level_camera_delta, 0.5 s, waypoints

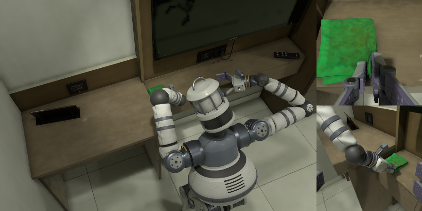R 295 1241 1020, -93 36 12, 18 13 98, 120. L 51 1490 1146, -25 71 66, 93 0 36, 8. Camera 1462, -1 81 59, 100 1 0

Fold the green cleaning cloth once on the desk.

L499488501500500501492
